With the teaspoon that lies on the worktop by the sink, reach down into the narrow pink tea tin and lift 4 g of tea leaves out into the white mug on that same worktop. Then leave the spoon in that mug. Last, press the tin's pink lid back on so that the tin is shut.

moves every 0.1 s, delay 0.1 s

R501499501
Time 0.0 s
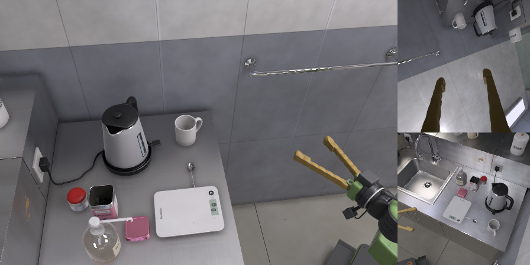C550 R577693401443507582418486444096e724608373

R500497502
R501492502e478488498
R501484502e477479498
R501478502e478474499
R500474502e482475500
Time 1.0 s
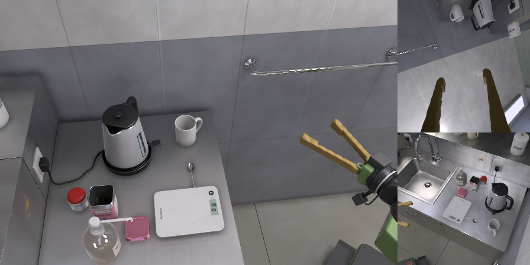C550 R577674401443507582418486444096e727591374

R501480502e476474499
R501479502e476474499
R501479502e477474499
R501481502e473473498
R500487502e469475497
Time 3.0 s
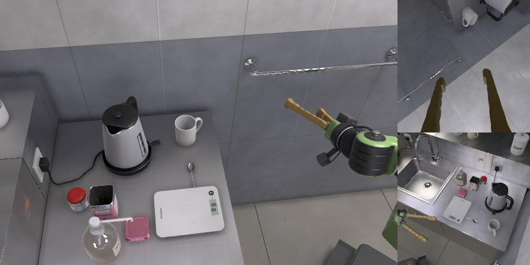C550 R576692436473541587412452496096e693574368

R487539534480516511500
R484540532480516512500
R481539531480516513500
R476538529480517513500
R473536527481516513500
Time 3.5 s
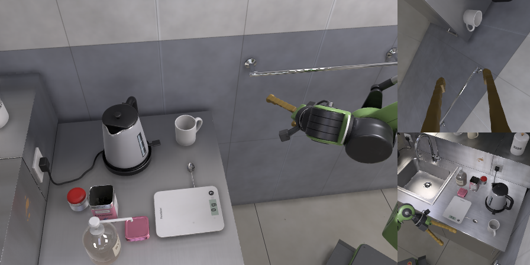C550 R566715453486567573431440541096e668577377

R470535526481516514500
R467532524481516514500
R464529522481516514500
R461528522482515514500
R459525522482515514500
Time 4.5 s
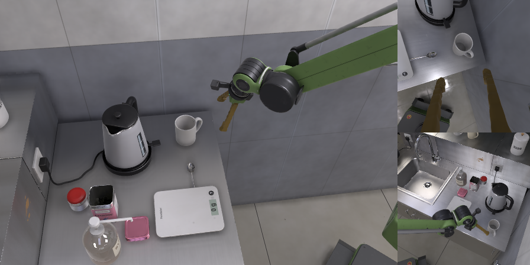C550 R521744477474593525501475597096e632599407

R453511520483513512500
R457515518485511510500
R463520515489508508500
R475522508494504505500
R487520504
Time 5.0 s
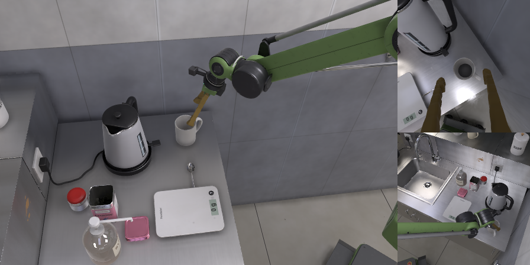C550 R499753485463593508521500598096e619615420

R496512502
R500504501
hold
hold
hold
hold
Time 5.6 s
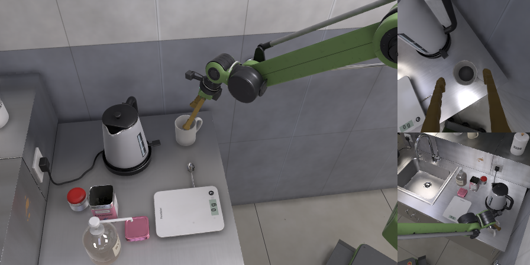C550 R498757485462592508521500598096e618618421

R501499502
R501499502
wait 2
R497510504500501500500
R493520506
R490524506
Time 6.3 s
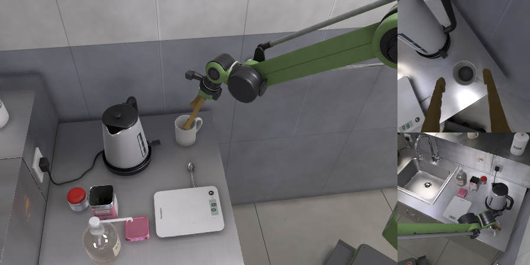C550 R497760486462592508522500598096e615621422

R492522505
R493520503
R493517503
R496510502
hold
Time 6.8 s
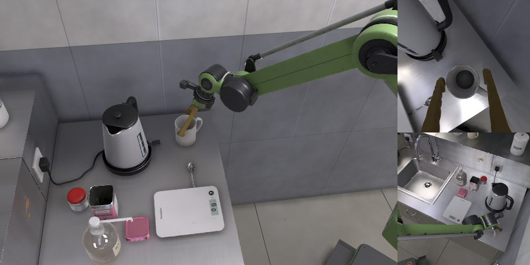C550 R492771488462592508522500598096e610629425

hold
hold
R501499501500500500460
R501499501500500500460
R501500500500500500460
hold
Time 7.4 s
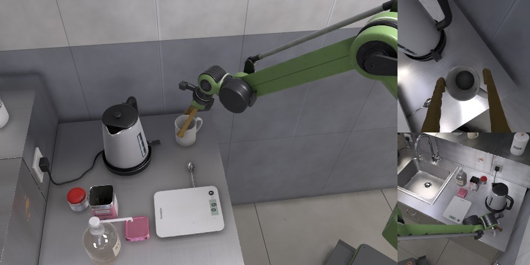C550 R492771488462592508522500598091e610629425

R501500501500500500460
R500500502500500500490
R500500502500500500490
R501500501500500500490
hold
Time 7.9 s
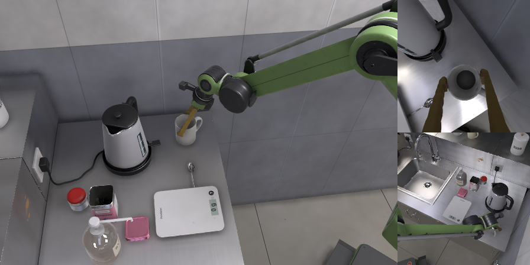C550 R492771488462592509522500598084e610629425

hold
hold
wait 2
R501490498
R501481495
R501478493
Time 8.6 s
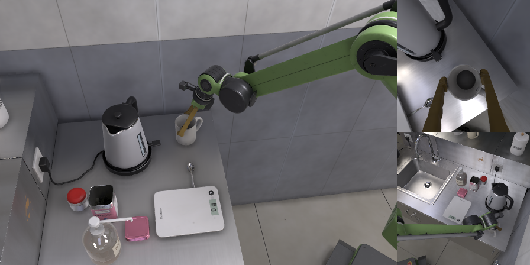C550 R492769487463592508522500598084e611626424

R501481494
R501488497
hold
hold
hold
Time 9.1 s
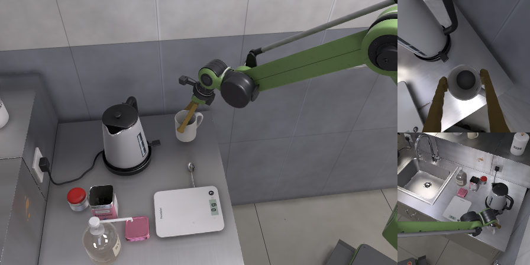C550 R493762485463592509522500598084e613623422

R502497489500501500500
R502495475500502500500
R501492462500502500500
R502491454500503500500
R502492452500503500500
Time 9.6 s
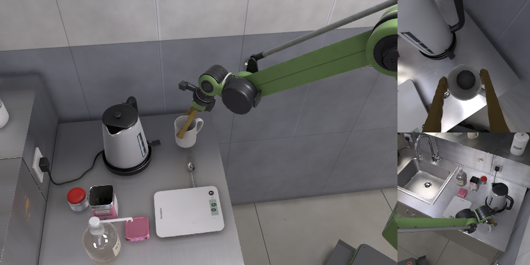C550 R493760472462592510525500597084e614616413

R501492450499503500500
R498494451499503499500
R495495452500503499500
R491497452500503500500
R489499453499503500500
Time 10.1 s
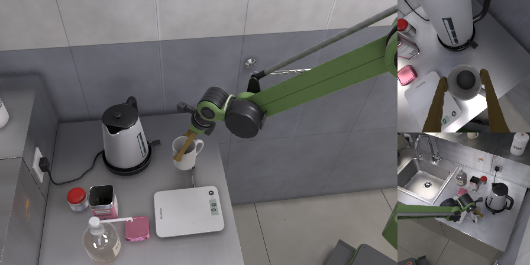C550 R491758444464592513531499595084e614610399

R487501454499503500500
R484502454500503500500
R483502454500503500500
R484504458499503500500
R490511473499502501500
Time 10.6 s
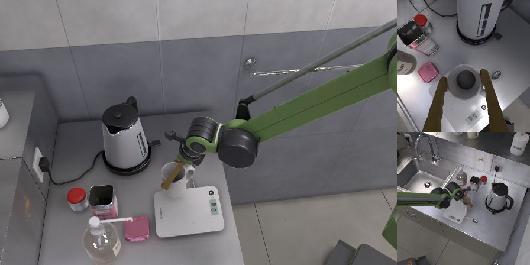C550 R483759418465592515537499593084e609611387

R496517489
R499516498499500500500
R501510500
R501504501
hold
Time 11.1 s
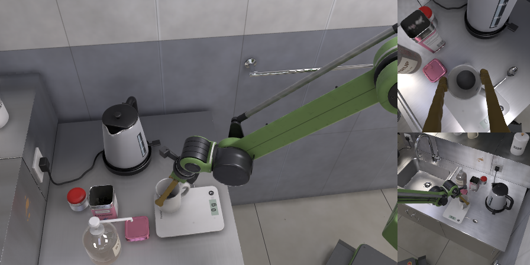C550 R480767412464592515539500592084e605615386

hold
R500501502500500500512
hold
hold
R501500501
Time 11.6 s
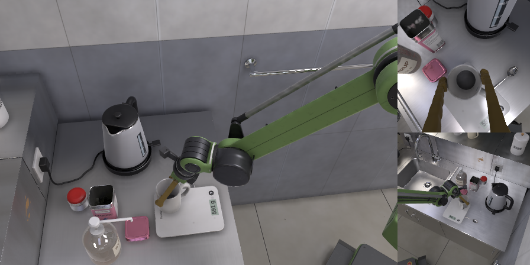C550 R480767413464592515539500592091e604616386

hold
hold
hold
hold
R506486499
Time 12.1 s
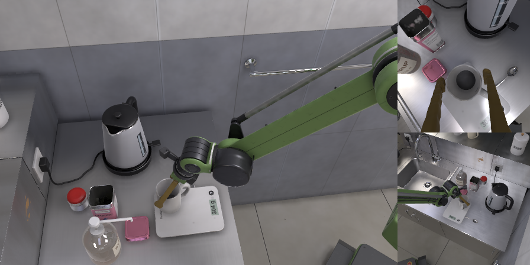C550 R481767412464592515539500592096e605616386

R511474498500501500500
R514474502500507500500
R514481508500515500500
R514488514500524500500
R515492518500532500500
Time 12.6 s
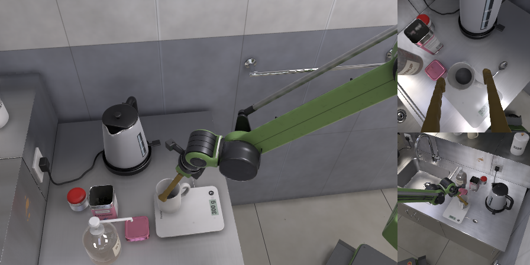C550 R486757414467592520553500585096e612608384

R514497521500536500500
R514499522500537499500
R515500520500536499500
R513504518500533500500
R513510518500525500500
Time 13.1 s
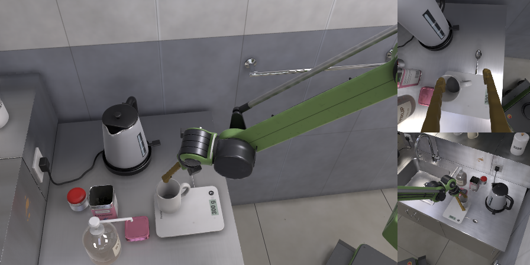C550 R494756424487593535594500533096e609611384

R513517519500516499500
R513531519500508499500
R512542517500503500500
R510538513
R507526510
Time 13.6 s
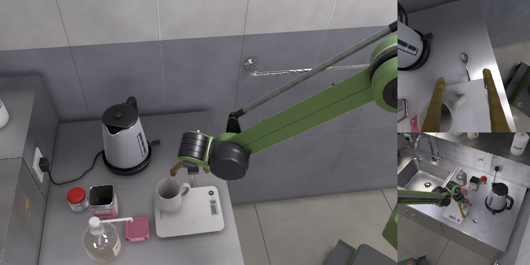C550 R501772434495593537599500512096e602620390

R504513505
hold
hold
hold
R500508505500499500460
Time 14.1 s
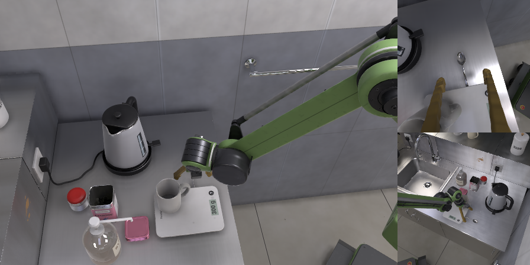C550 R502777436495593537599500512096e600622391

R500516509500499500460
R500519510500499500460
R501518507500500500460
R501515504500500500460
R500512503500500500460
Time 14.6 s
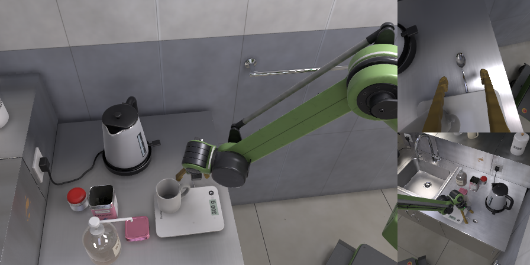C550 R502785439495593538599500513074e596628393

R501506502500500500460
R501501501499500500460
R500499501499500500466
R501499501500500500500
hold
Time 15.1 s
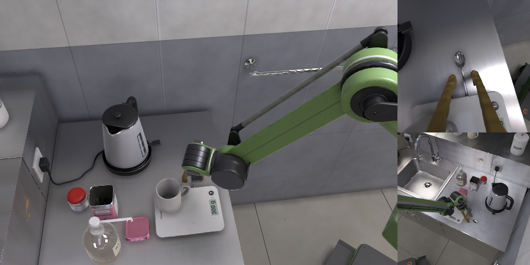C550 R502788439495593537599500513030e596630394

hold
R500500501
hold
hold
hold
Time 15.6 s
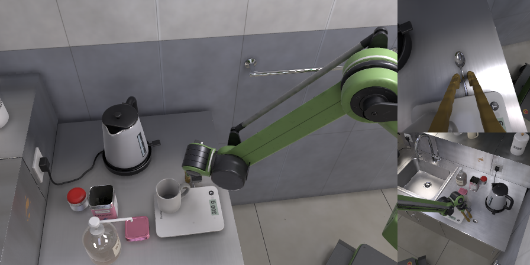C550 R502788439495593537599500513018e596630394

hold
R500500501500500500482
hold
hold
hold
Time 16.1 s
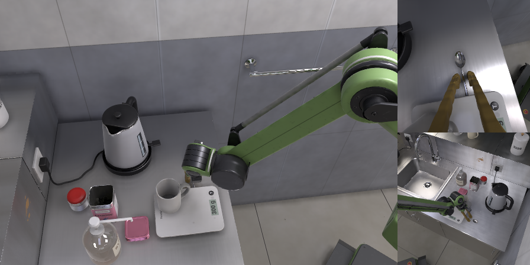C550 R502788439495593537599500513012e595630394

R502500501
hold
hold
hold
hold
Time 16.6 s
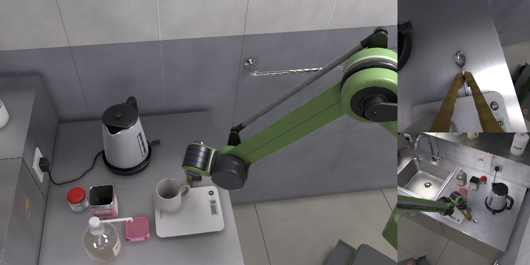C550 R502788439495593537599500513005e595630394

hold
R499499509
R498499517
R498499523
R498497522
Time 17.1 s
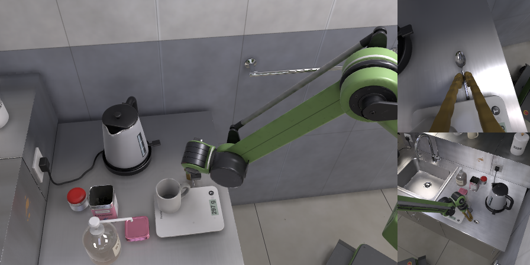C550 R501788444495593537599500513005e596631397

R499493515
R500488506
R501479502
R500471501
R499462497496499499500
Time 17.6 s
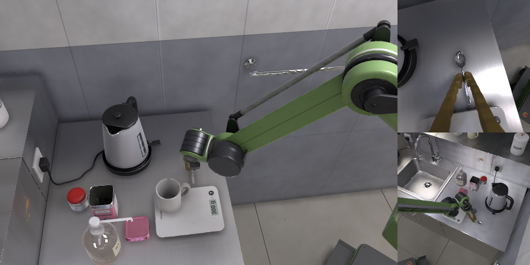C550 R501781449495593537599500513005e599626398

R498456492491499499500
R496453487485499498500
R495453482480498497500
R494453480478498496500
R493455478477498496500
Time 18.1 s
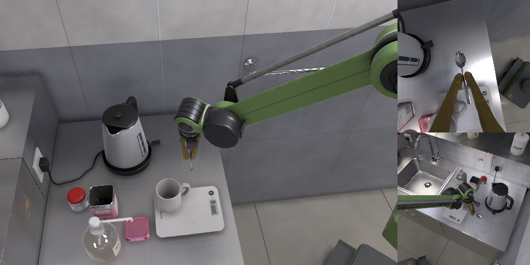C550 R498756442499599513599499516005e609614399

R490462472476498496500
R487470465475498496500
R484483458475498496500
R483495454476498496500
R482501453477498496500
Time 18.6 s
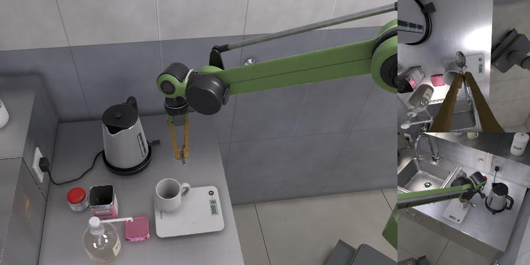C550 R492740423508595470598498520005e605620402

R483503456479499497500
R488503467484499498500
R493502479489499498500
R497502490494500499500
R499501497
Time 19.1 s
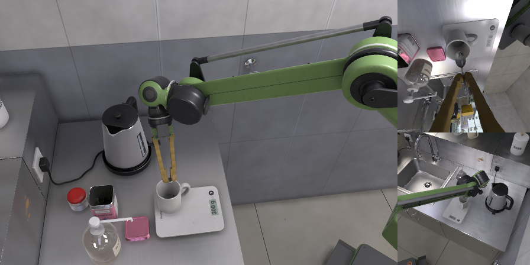C550 R485741405514582444597499523005e598631402

hold
hold
hold
hold
R500511504498500500500
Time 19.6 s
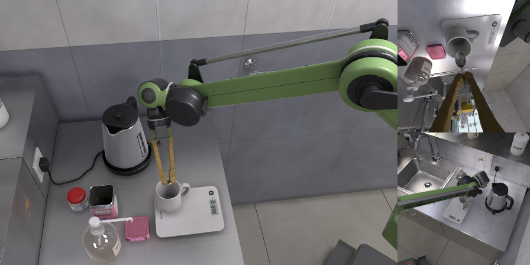C550 R485741404514581443597499523005e597631402

R499523506496500499500
R499530508495500499500
R500530508496500499500
R499527507
R499524505499500500500
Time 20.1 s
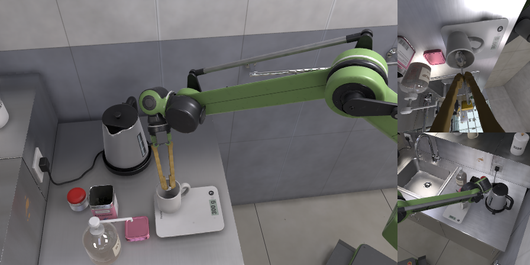C550 R484754407515577438597500523005e592643407

R500520504
R500516505
R500515505
R500514504
R500507503
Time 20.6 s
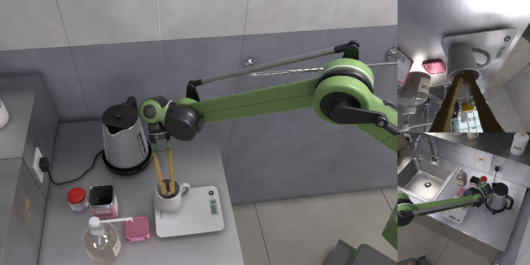C550 R483765409515577438597500523005e589650409

hold
R501499501
hold
R501500501500500500510
R501499501500500500508
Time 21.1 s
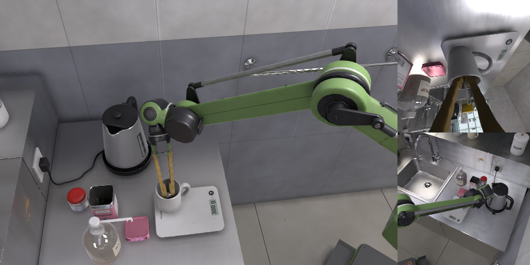C550 R483766410515577438597500523005e589650409

hold
hold
hold
hold
R499490509500500500508
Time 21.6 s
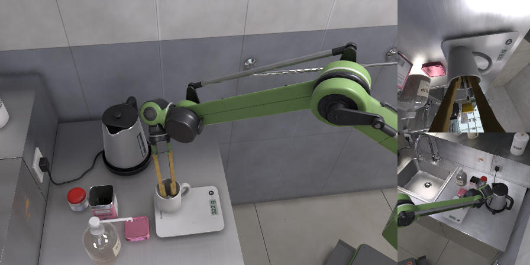C550 R483766410515577438597500523014e589650409

R497480516500499500500
R497474517501497501500
R498473514504493502500
R500479506508486503500
R502485498511479504500
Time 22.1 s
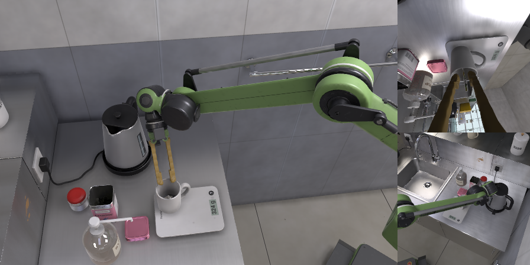C550 R482755416518580443595500531022e590647409

R504486491514473506500
R506484488517469507500
R506484488518467507500
R504486488519467507500
R504489486519466507500
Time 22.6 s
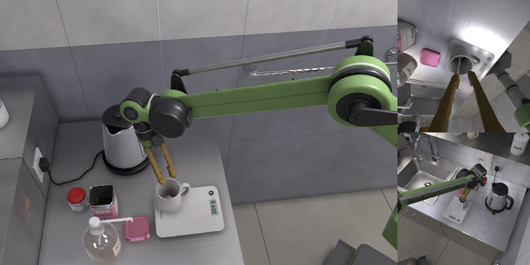C550 R484747410528595488560492579022e594632392

R505492485519466507500
R504498485518467507500
R504502484518467507500
R503504484517469507500
R503505486515473506500
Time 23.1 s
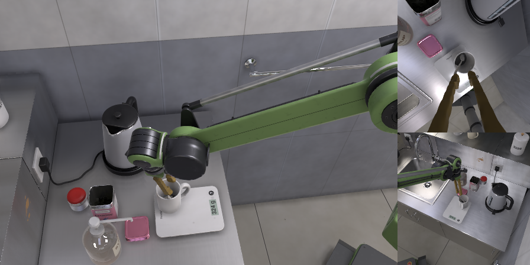C550 R486746402511595531511468594022e603615374

R503505489512478504500
R502504490509482503500
R501503494506488503500
R501502497504492502500
hold
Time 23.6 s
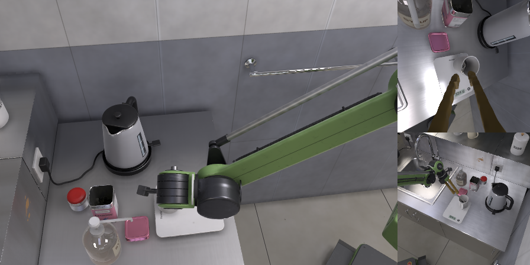C550 R486748396490587548482451585022e607611367

hold
R500499501
R501499501500500500500
R500500501
R498505503500502500500
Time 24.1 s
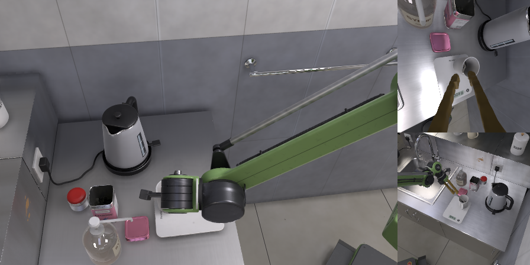C550 R486749396489586549480450584022e607611367

R497510505500504500500
R497511506500504500500
R498510506
R499509506
R500508506
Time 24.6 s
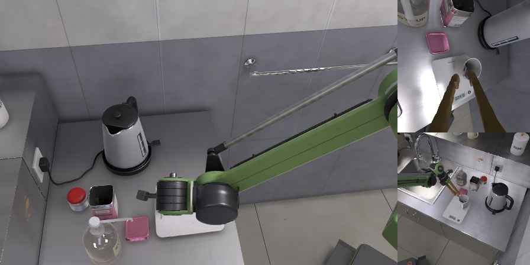C550 R485755398491586550484450585022e603616368

R501504504
hold
hold
R500500501500500500478
hold
hold
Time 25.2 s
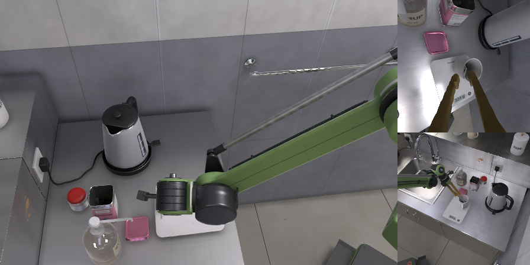C550 R485756399491586550484450585021e602616368

hold
hold
hold
hold
hold
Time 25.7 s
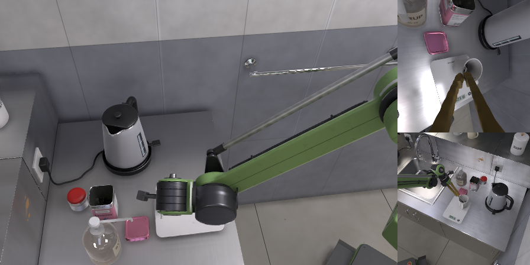C550 R485756399491586550484450585001e602616368

hold
hold
R502489500498498500500
R503478499496496500500
R505473501494494499500
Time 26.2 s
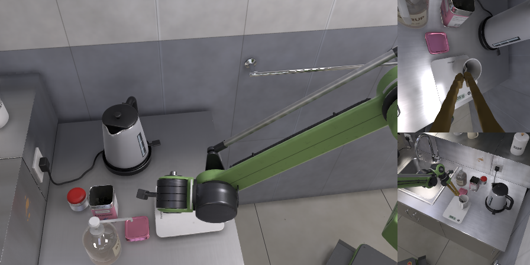C550 R485751399490588547482452586001e605613369

R504475503494491498500
R505478505494487498500
R506479507494485498500
R506481508494484498500
R504483508493484497500
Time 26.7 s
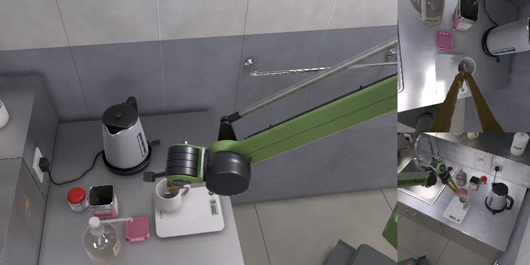C550 R488739401484593533459463583001e616603373

R503482508493484496500
R500479510493486496500
R495471514491490494500
R487466517490494492500
R471476516491495493500
